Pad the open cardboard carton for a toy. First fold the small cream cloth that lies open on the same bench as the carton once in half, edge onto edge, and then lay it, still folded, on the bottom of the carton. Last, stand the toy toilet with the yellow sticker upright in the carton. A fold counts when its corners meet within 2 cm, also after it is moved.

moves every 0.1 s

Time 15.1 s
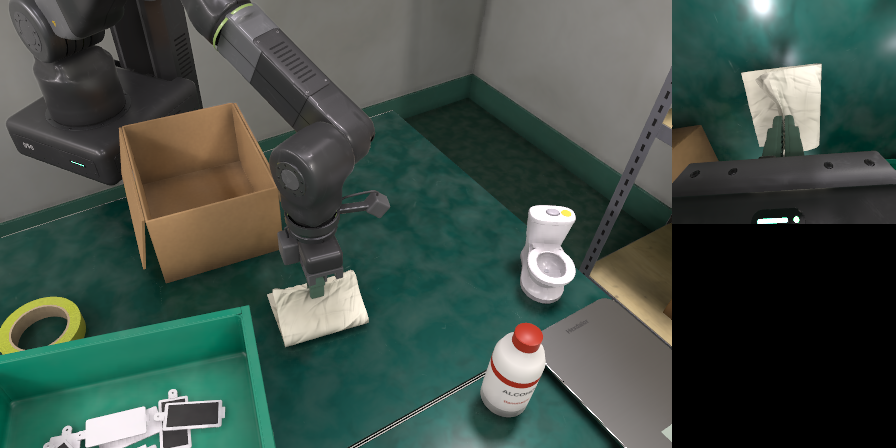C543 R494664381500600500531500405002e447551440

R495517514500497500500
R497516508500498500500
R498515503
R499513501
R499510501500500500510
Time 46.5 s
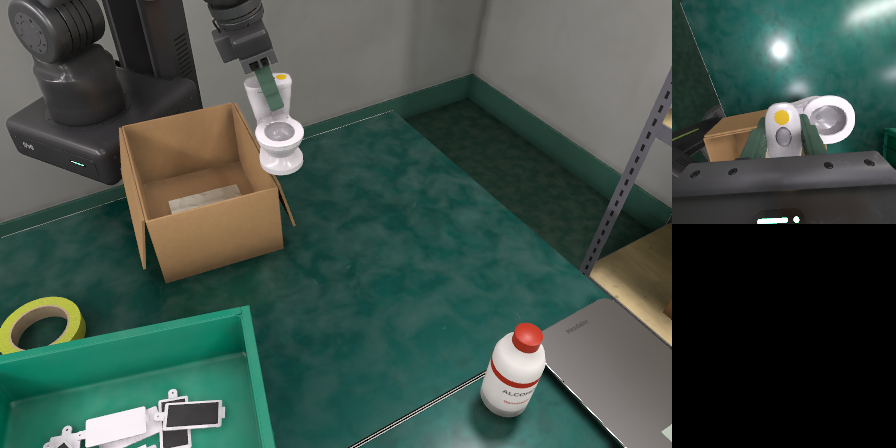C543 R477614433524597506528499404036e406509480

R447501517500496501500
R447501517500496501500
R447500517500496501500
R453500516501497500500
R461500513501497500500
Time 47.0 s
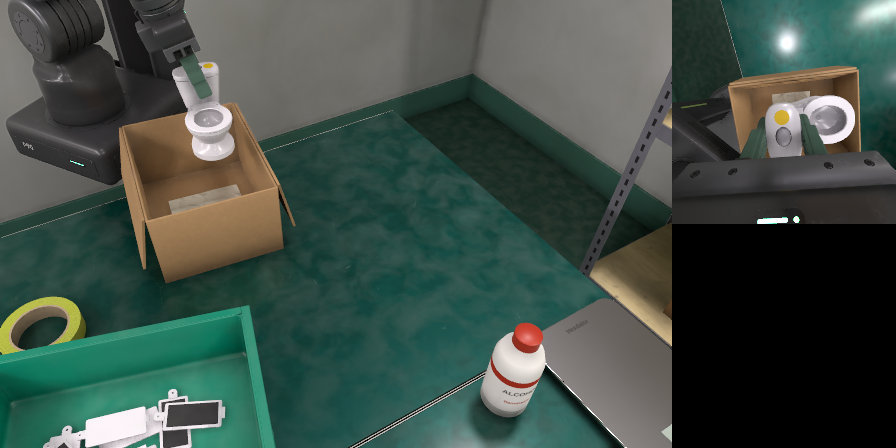C543 R450615442523597509535500406036e386505491

R472500509
R483500505500499501500
R492500502
hold
hold
hold
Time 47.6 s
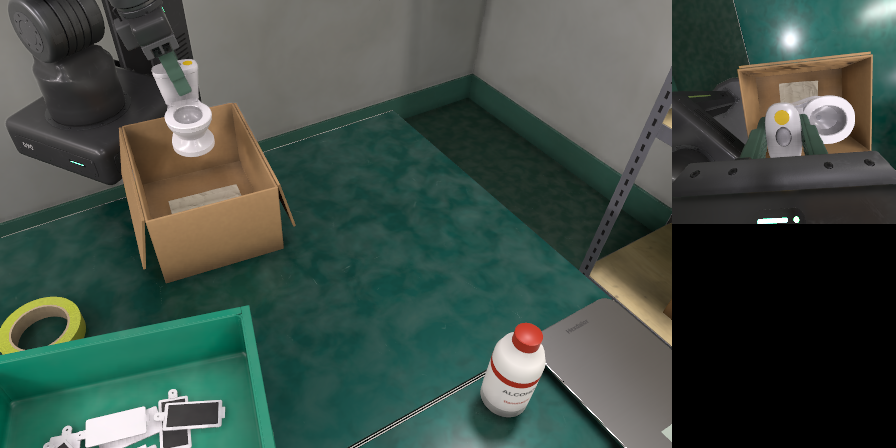C543 R444615444522597509536500407036e380504495

hold
hold
R500500500
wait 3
R499505500
R499512500
R499524500
R500534500
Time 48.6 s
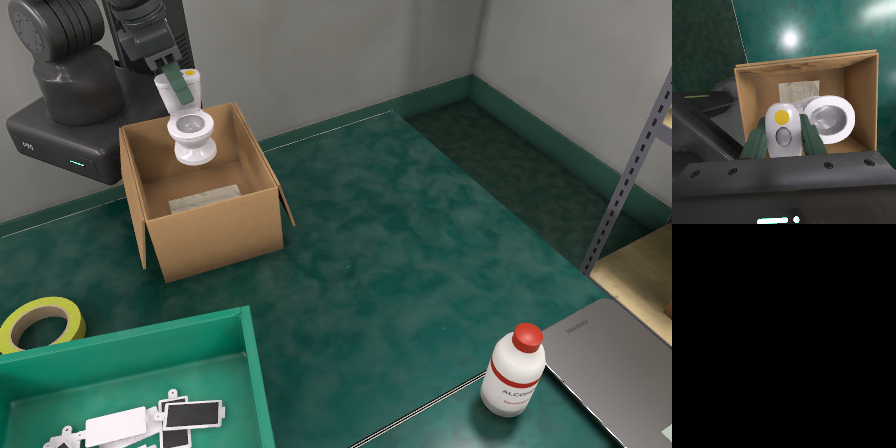C543 R444621444522597509536500407036e384504492

R500540500
R499542500
R499542500
R499540500
R499531500
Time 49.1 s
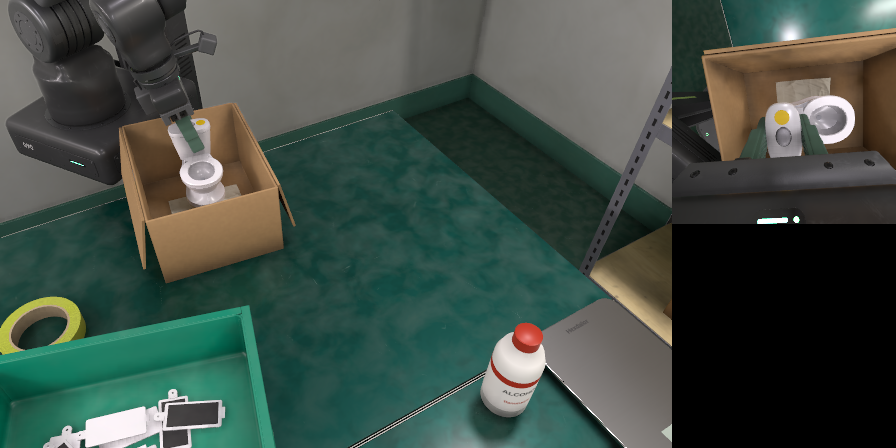C543 R444644444522597509536500407036e402508479

R498521500
R498514500
R499511500
R500510500
R500508500
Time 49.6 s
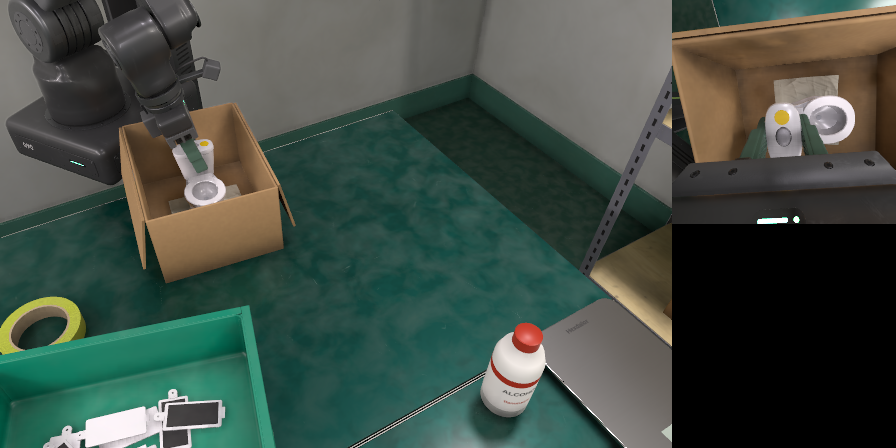C543 R444653444522597509536500407036e410512473

R499504500
hold
hold
hold
R499500500500500500524
hold
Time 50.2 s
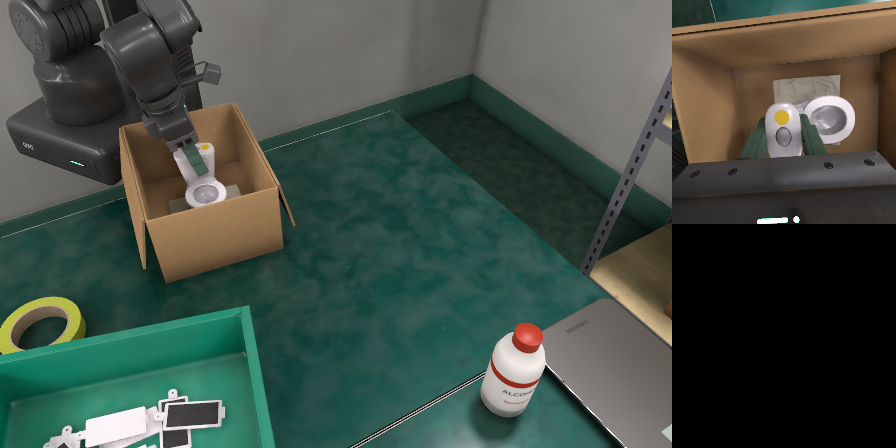C543 R444654444522597509536500407036e411512472

hold
hold
hold
hold
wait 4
R499497500
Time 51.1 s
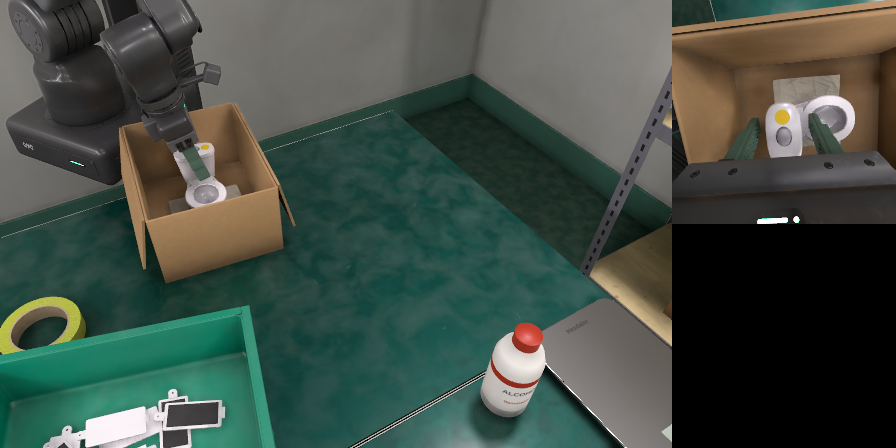C543 R444654444522597509536500407060e411512472

R498492500
R495484499
R493476498
R494469498500500500511
R495463499
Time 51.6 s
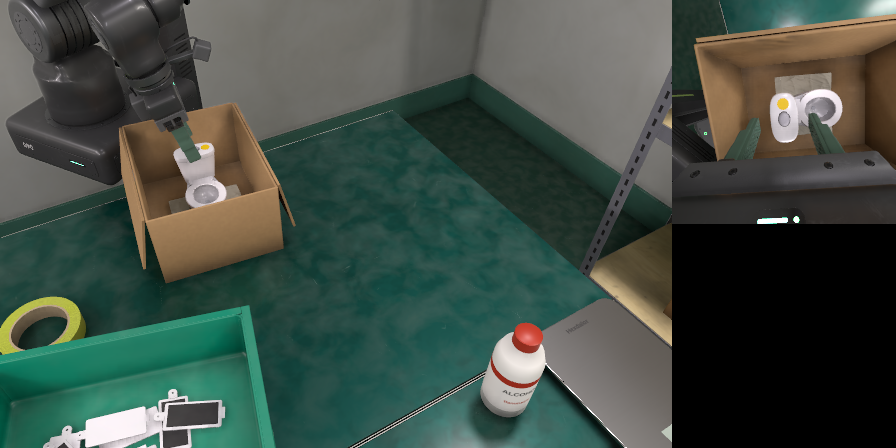C543 R442642443522597509536500407060e401508479

R496458499500500500530
R498455500
R499455500500500500534
R499459500
R499468500500499500505
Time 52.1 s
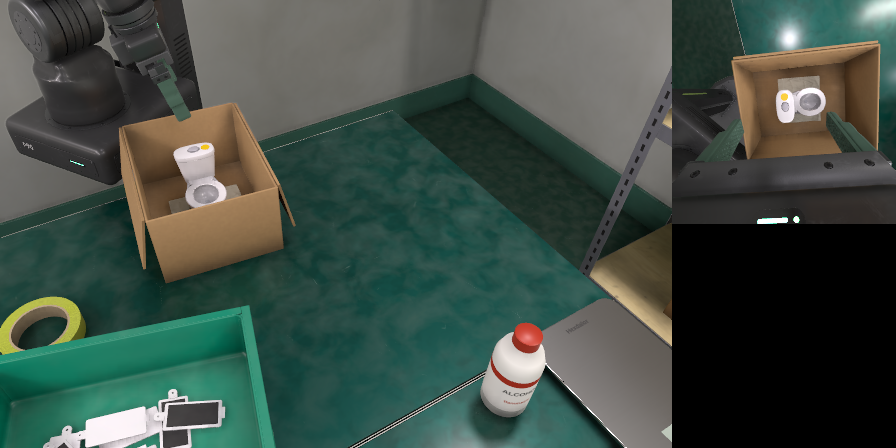C543 R441619443522597509536500407110e382504493

R500479500
R500489500
R500495500
hold
R499500500
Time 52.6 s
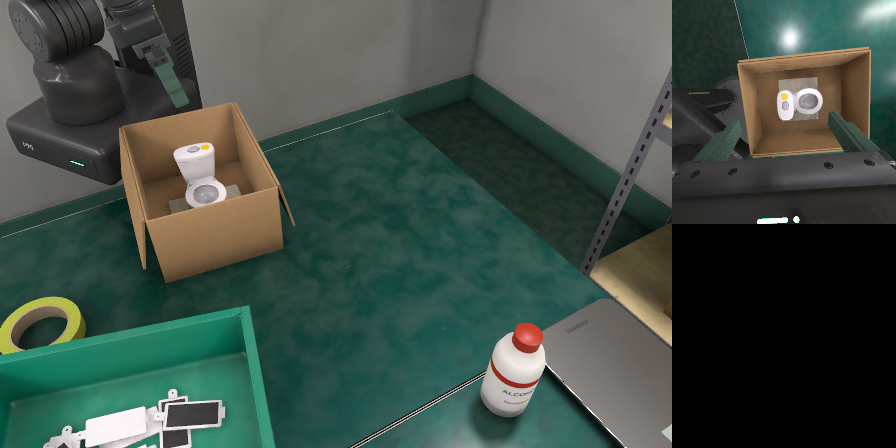C543 R441614443522597509537500407110e379504496

hold
hold
hold
hold
hold
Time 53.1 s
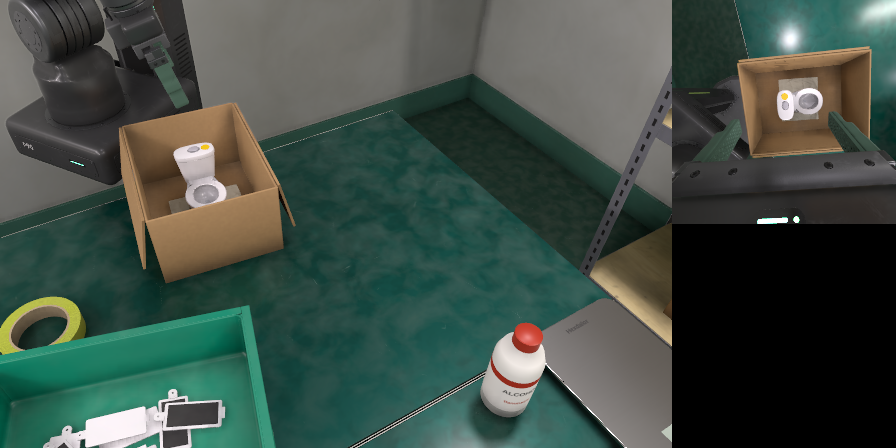C543 R441614443522597509537500407110e379504496

hold
hold
hold
hold
hold
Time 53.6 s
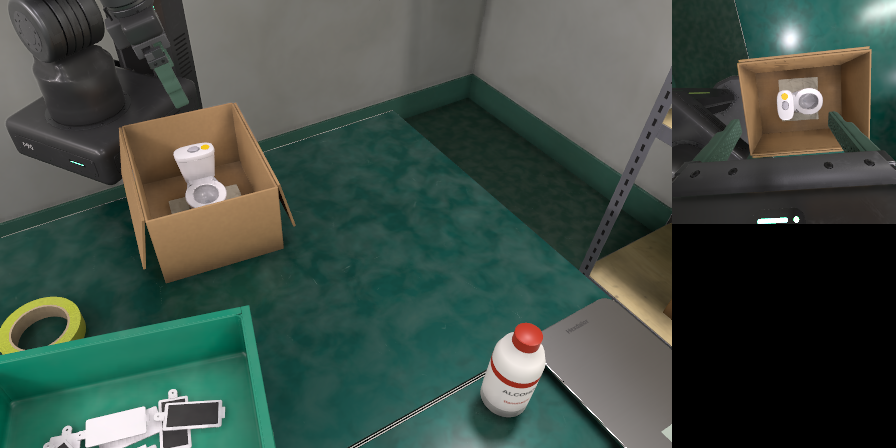C543 R441614443522597509537500407110e379504496

done
